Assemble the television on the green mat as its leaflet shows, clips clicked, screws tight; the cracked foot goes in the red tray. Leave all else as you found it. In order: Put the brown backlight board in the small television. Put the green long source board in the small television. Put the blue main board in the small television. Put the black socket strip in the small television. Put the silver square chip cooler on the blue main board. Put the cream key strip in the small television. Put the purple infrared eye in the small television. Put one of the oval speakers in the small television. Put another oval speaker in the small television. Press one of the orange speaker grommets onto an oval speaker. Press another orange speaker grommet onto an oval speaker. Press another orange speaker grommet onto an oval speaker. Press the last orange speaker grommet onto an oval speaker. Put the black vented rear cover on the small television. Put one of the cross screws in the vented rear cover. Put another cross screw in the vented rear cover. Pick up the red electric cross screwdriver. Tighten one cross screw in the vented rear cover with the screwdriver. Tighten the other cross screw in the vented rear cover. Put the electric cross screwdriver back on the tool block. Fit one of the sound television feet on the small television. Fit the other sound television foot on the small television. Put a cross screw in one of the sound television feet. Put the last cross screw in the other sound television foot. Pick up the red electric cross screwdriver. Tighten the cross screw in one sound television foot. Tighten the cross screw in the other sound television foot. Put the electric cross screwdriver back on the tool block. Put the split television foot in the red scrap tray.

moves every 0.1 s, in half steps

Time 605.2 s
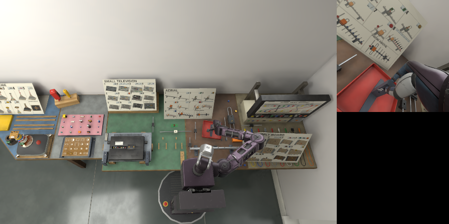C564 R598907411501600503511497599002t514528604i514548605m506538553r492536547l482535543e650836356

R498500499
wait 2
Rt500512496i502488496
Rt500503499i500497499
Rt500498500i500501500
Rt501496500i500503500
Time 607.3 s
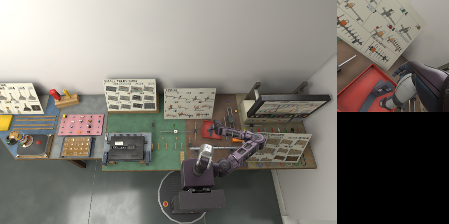C564 R598906411501600503511497599041t513503605i513576605m506536562r492534555l482533549e650835355

R491426495
R479408493l501500501
R467398490
R458392489
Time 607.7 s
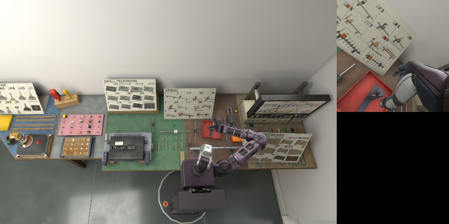C564 R595889410500600503512497599041t513503605i513576605m506536562r492534556l482533550e651829354

R455394488e484428519
R457406487e476414519
R467422490e478418511
R477446492e484444505
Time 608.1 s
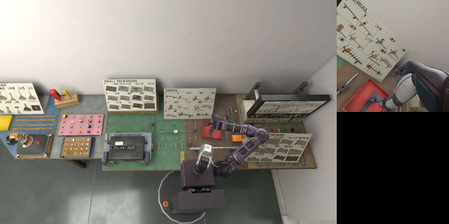C564 R588872408501600503511497599041t513503605i513576605m506536562r492534556l483533550e647815358

R486466497500500500500e490464502
R492484498
hold
hold
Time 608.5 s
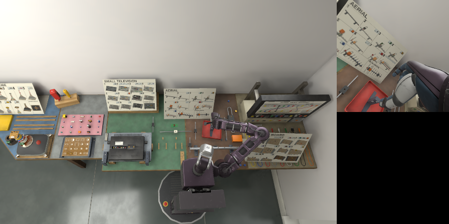C564 R586866407501600503511497599041t513503605i513576605m506536562r492534556l483533550e646811358

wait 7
R497500501
hold
hold
hold
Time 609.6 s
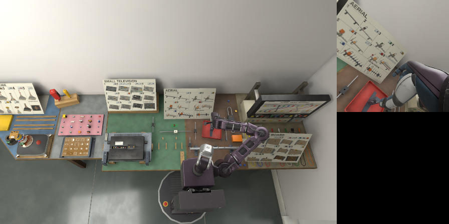C564 R586866408501600503511497599041t513503605i513576605m506536562r492534556l483533550e646811358

hold
hold
hold
hold
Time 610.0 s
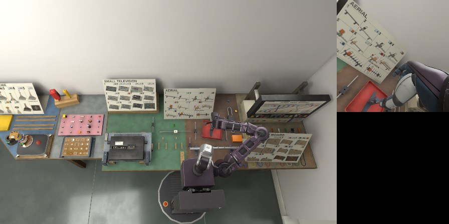C564 R586866408501600503511497599041t513503605i513576605m506536562r492534556l483533550e646811358

hold
hold
hold
hold
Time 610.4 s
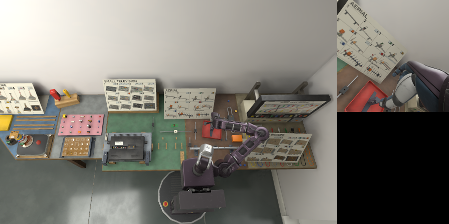C564 R586866408501600503511497599041t513503605i513576605m506536562r492534556l483533550e646811358

done
